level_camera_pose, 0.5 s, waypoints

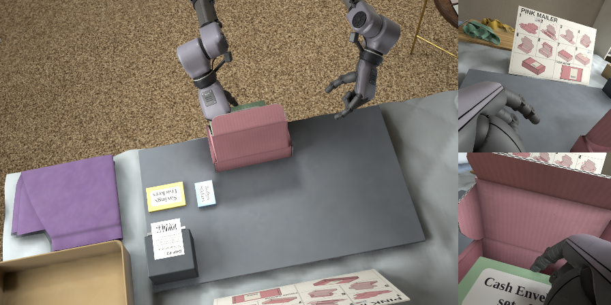R -103 1415 891, 40 91 6, 9 3 -100, 55, tips 14 0 125, 25 96 126, 5 44 63, -12 43 56, -28 40 51. L 168 1373 897, -75 64 -16, -27 -7 96, 50, tips 15 -2 124, 24 -91 126, 5 -43 75, -11 -40 66, -27 -38 60. Base. Camera 2216, -8 87 48, 100 9 0
R474854473540591506509503400055t500500500i500500500m500500500r500500500l500500500 L542843474425564484473493596050t500500500i500500500m500500500r500500500l500500500 B500500500

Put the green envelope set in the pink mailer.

R476854473540591506509503400040t503511501i499489501m500501500r500500501
